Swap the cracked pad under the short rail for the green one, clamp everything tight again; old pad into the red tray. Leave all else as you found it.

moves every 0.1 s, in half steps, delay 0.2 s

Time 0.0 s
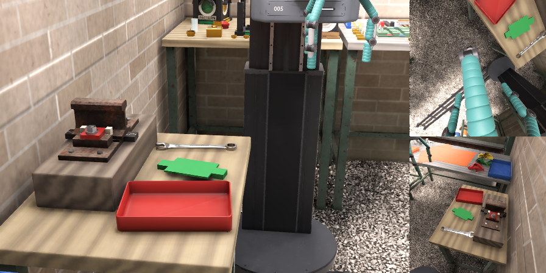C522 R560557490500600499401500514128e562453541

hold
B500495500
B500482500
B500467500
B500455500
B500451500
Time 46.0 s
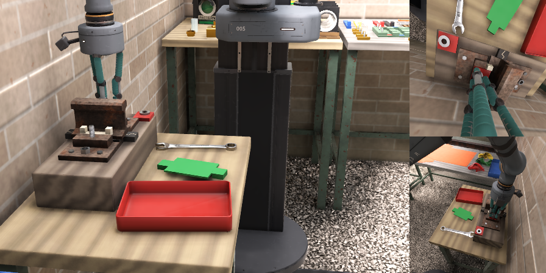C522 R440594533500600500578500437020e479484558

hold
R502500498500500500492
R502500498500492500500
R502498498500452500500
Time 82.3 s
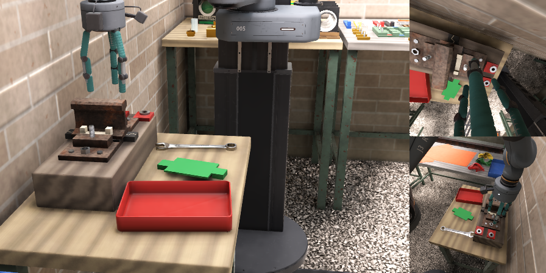C522 R439581541500600500421500562076e476469567

R494488425
R495500449
R496510471
R498510488
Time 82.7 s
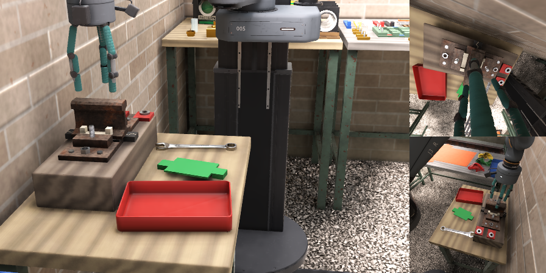C522 R438576519500600500421500561076e475476556

R501504496
hold
hold
hold
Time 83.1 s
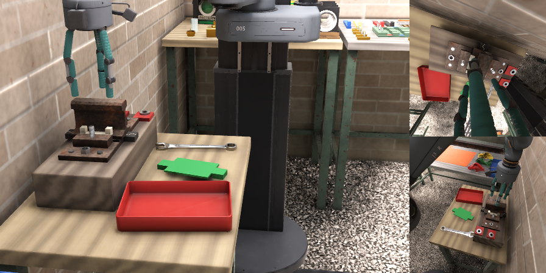C522 R438578517500600500421500561076e475478555

hold
hold
R500516500
R498534498502502500500
R498538498
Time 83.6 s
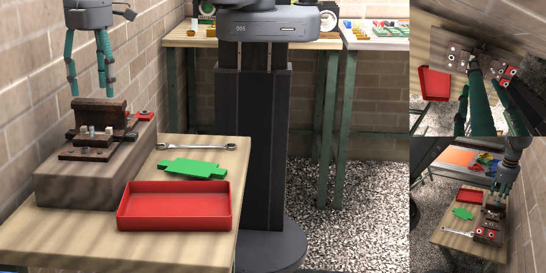C522 R438578517500600499421500561076e475478555

R500532498
R502526500
R500520502
R498510500
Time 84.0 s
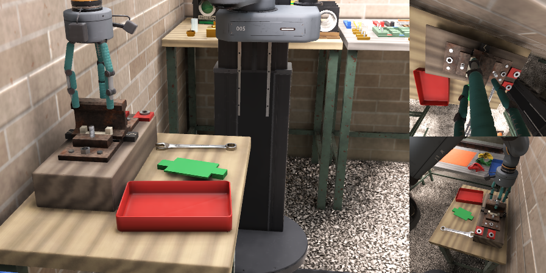C522 R437585517500600500422500562076e473481553

R500504500
hold
R500500500500500500460
R500500500500500500460
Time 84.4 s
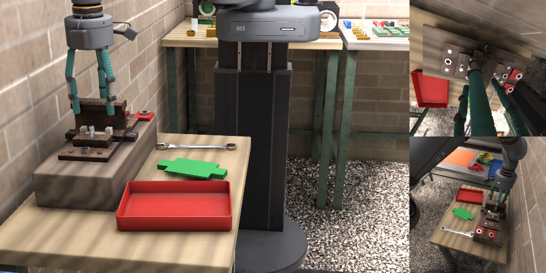C522 R437588517500600500422500562076e473482552

R500500500500500500460
R500500500500500500461
hold
hold
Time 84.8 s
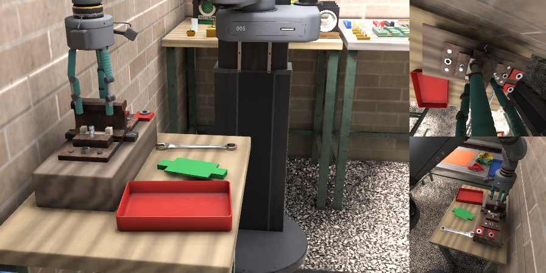C522 R437588517500600500422500562061e473482552

hold
hold
hold
hold
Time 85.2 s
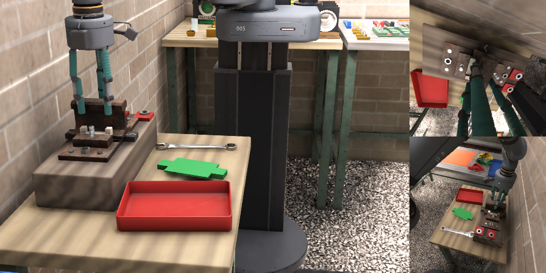C522 R438588517500600500421500562055e473482552

R500490500
R500478500
R500468500
R500458500
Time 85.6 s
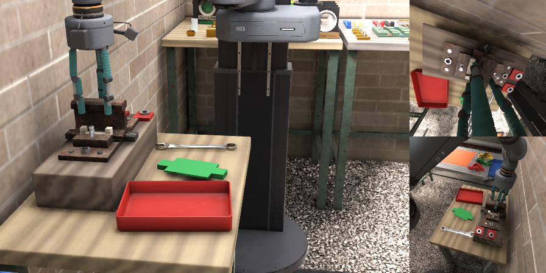C522 R438588517500600500422500562054e473482552

R500452500
R502438502
R516438518
R534448535
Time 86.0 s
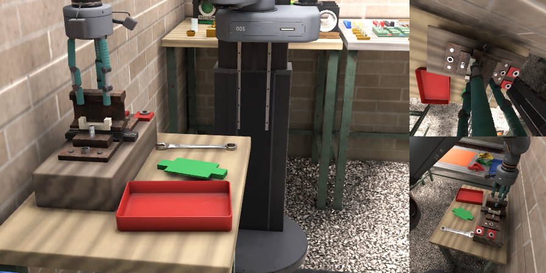C522 R437579517500600500422500562054e475478554

R555470556
R564484565
R569492570505500497500
R567492570
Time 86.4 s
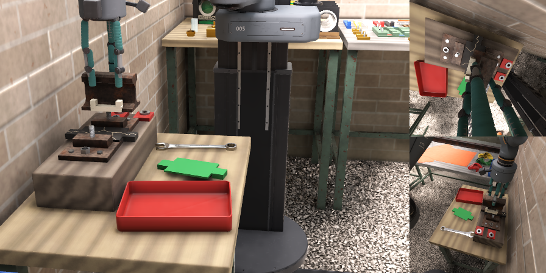C522 R447574527499600499422500562054e484467562

R567494570
R567494570
R569492570
R567492570
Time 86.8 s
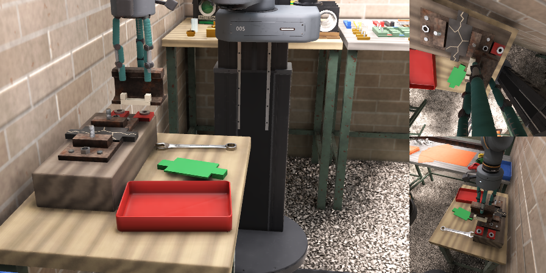C522 R462575542499600499422500562054e494460570

R567496570
R564498567e547488529
R553506554e537498513
R543516540e525506497
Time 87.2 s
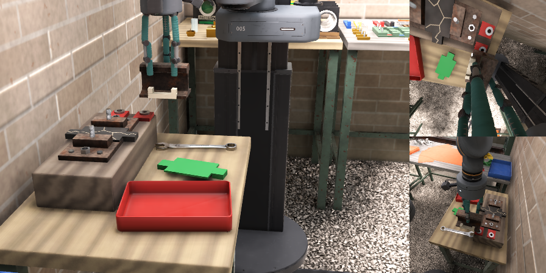C522 R474576555499600500422500562054e502456577

R534522533e520512489
R528538528e498524482
R521556521e469540476
R513570512e454554469
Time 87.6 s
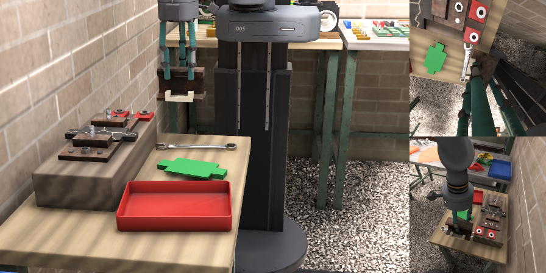C522 R483582564500600500422500562054e507456578

R503572505500500498500e453562475
R502560502e458560480
R502546502e474552486
R500528500
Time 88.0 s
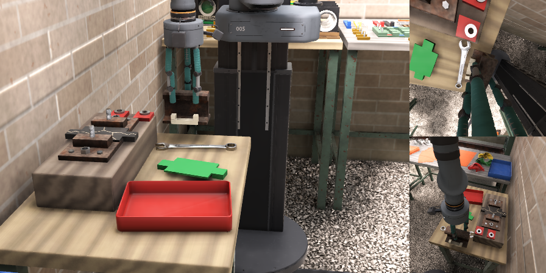C522 R485600566500600500422500562054e497467572

R500514500
R502506502
R502506502
R500506500
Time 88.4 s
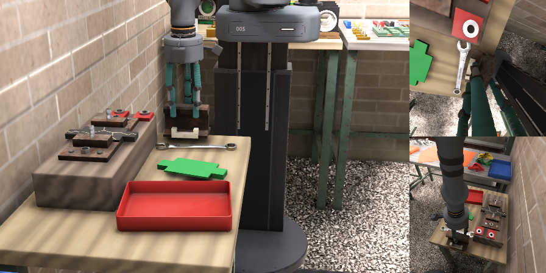C522 R485608566500600500422500562054e493476570

R500506500
R502500502
R502502502500500500521
hold
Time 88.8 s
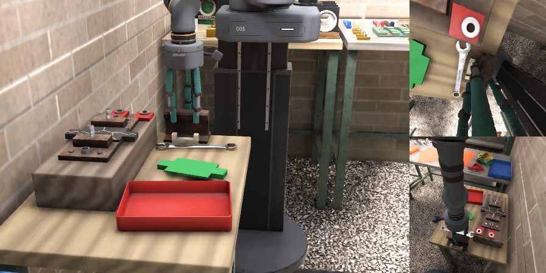C522 R485612566500600500422500562054e493479570

hold
hold
hold
hold
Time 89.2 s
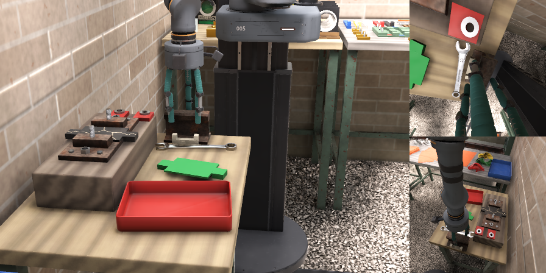C522 R485612566500600500422500562071e493480570

hold
hold
R500476500
R499454496500502500474
R488446482500516500500
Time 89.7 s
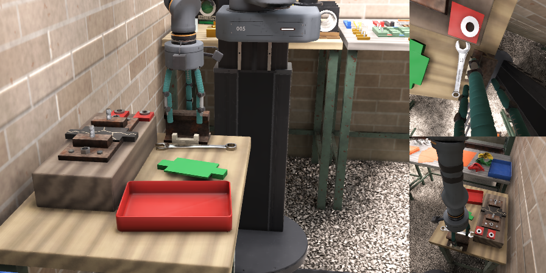C522 R485612566500600500422500562075e493480570

R479452465500534500500
R466464439500556500500e533484482
R457476417500576500500e522506469
R449478400500590500500e508514459
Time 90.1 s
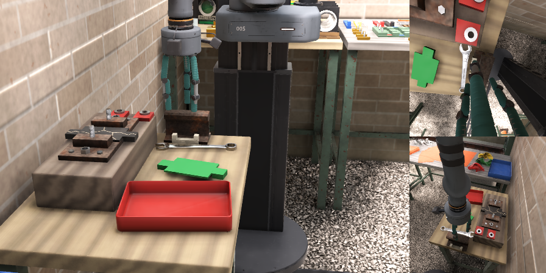C522 R481600561500600500434500575055e497470567

R440480393500594500500
R441480397500592502500
R448480406498586502500
R458486422498572502500
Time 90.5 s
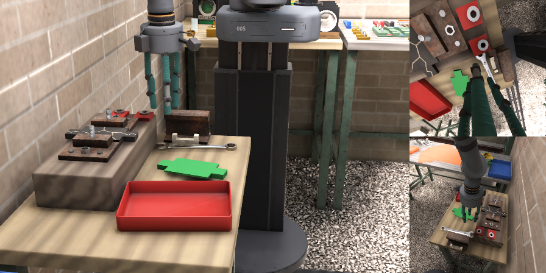C522 R470596539500600501496499600049e497474557

R466492439498556502500
R476496456498540502500
R484498472498526502500
R485500476498522502500
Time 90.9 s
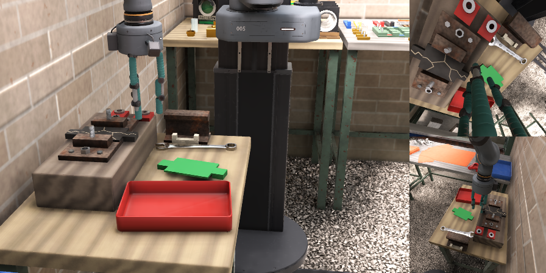C522 R462593524501600501541499591049e494479552

R487504476500520502500
R489516480500516502500
R492524487500512500500
R497516494498506500500
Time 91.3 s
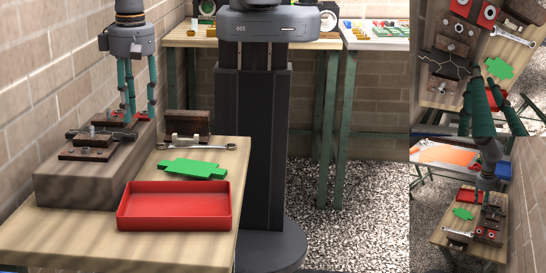C522 R459593517500600501559499581049e492483548

hold
hold
hold
R498500500
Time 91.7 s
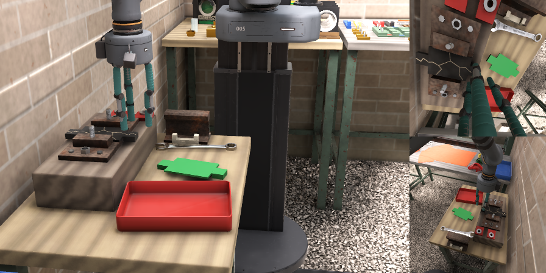C522 R458596516500600500562500578049e491485547

hold
hold
hold
R500516500
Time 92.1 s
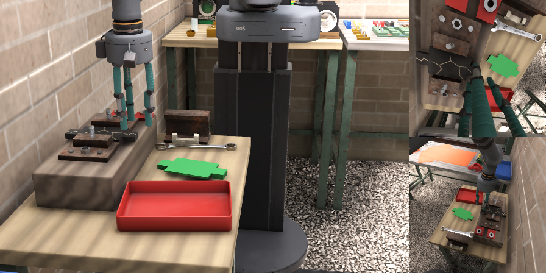C522 R458596516500600500562500578049e491485547

R500532500
R502534500
R500526500
R502522500
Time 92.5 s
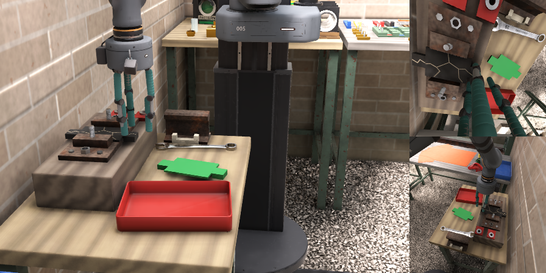C522 R458601516500600500562500579049e490488546

R500518500
R500510500
hold
hold
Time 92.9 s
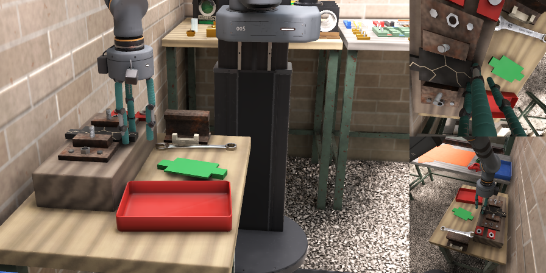C522 R458605516500600500562500578049e489490545

R500500500500500500470
hold
hold
hold
hold
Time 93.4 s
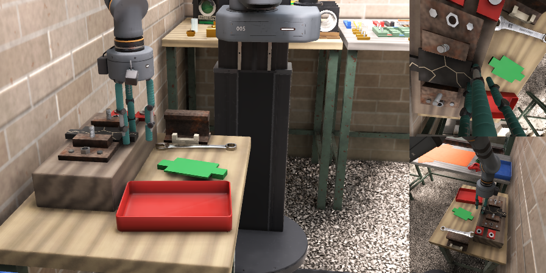C522 R458605516500600500562500578042e489491545

hold
hold
hold
R500488500
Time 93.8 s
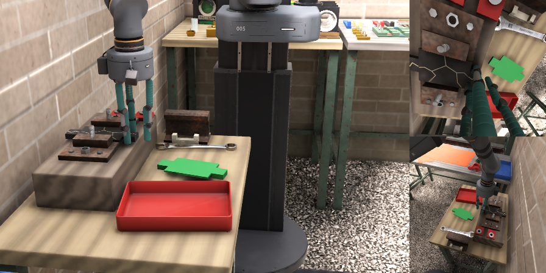C522 R458605516500600500562500578037e489491545

R500476500
R500470500
R500466500
R502454498500498500500
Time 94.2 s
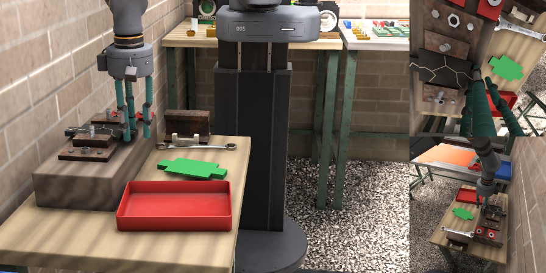C522 R458603516500600500562500578037e490489546

R507444493500496500500
R526456475502490500500
R547476452502482500500
R566498432500474500500
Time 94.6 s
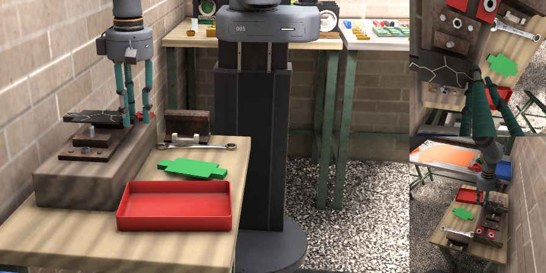C522 R459591515500600500560500580037e494482547

R575510423500470500500
R580516420500470500500
R578516420498470502500
R575518421498470500500
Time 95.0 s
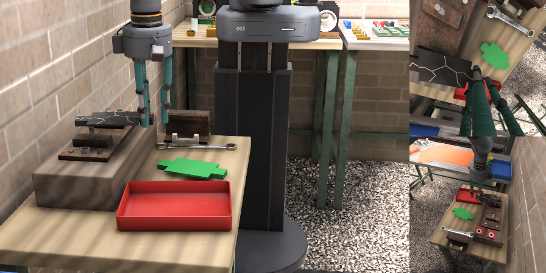C522 R472591502500600501546499589037e501484541

R575520421498470500500
R571534427498472500500
R561550438498476500500
R535566462498486500500
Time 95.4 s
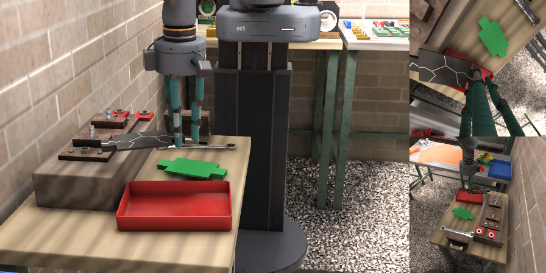C522 R491596483500600501521499598037e512494528

R512572484
R501560496
R496542499498500500500
R498520500
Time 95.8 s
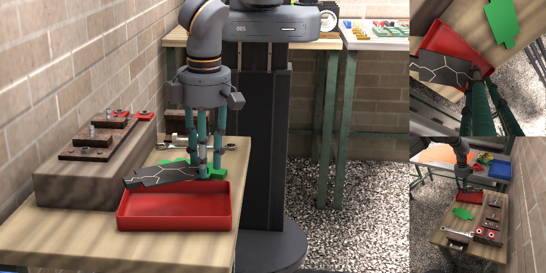C522 R499610476500600501512499599037e514506522

hold
hold
R498500502
hold
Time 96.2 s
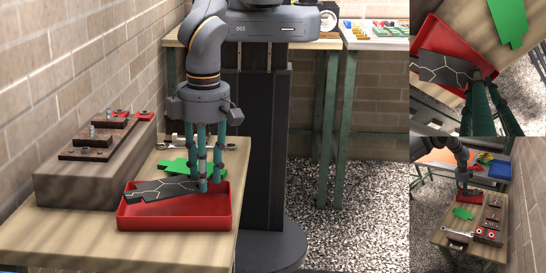C522 R499614476500600501512499599037e514508522

hold
hold
R503514505
R507530509498500500500
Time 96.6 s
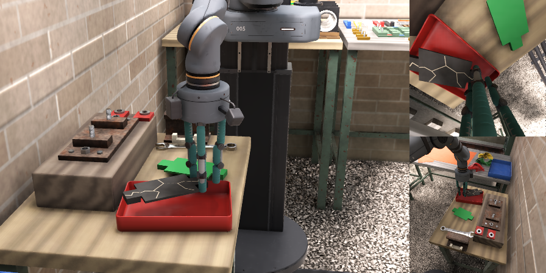C522 R498614476500600501512499599037e514508522

R507538509
R504536503
R500528500
R498518500
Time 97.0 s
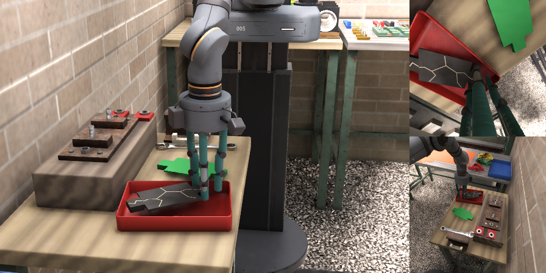C522 R500622477500600500512500599037e514512521

R500512500
R500512500
hold
R500502498500500500510
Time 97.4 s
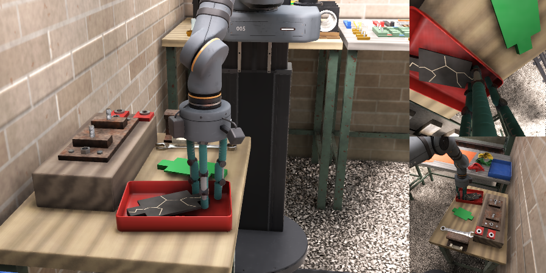C522 R499625477500600500512500599037e514514521

R500502500500500500508
hold
hold
R500502500
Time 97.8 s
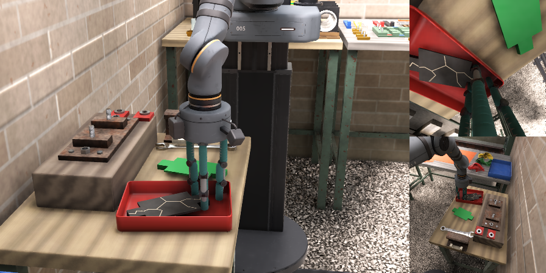C522 R499625477500600499512501599045e514514521

hold
hold
R500482500
R500462502500502500500
R505446511500508500500
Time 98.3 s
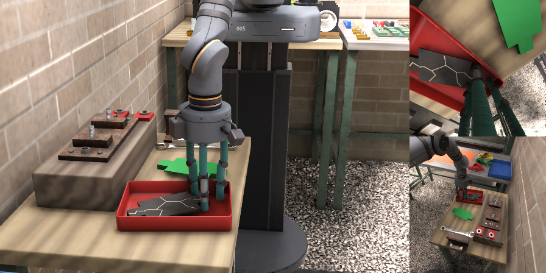C522 R499625477500600499512501599045e514514521

R509442523502516500504
R517460551502536500500
R526482576500554500500
R532494591500564500500e532452545
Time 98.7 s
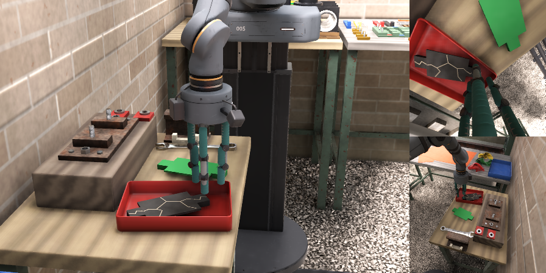C522 R500615480500600499518501598046e515504524

R534498593502566500500
R529502581502556500500
R522504563502544500500
R512510542504530499500
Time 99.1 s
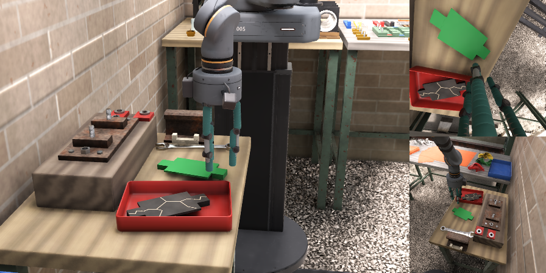C522 R507612500500600498564501577049e523491535

R509514523502518500500
R505512511502508500500
hold
hold
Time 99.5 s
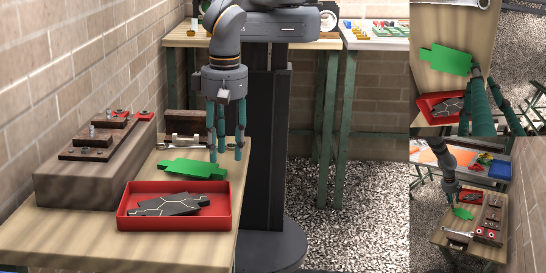C522 R509614508500600499578501563049e524491537

hold
hold
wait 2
R498520500
R498540500
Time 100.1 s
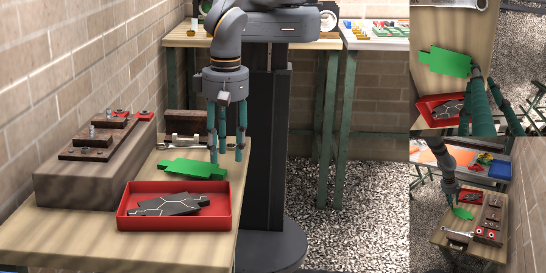C522 R510615508500600500578500562049e524491537

R500544500
R498536500
R500528502500498500500
R500520500
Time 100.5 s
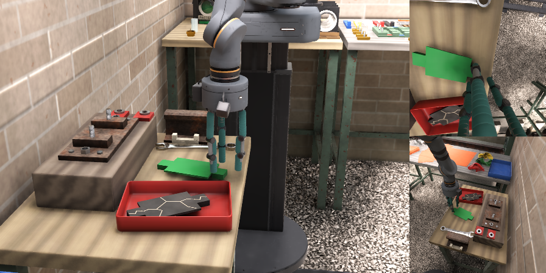C522 R509621508500600500578500562049e522496535

R500512498
hold
hold
R500498502500500500470
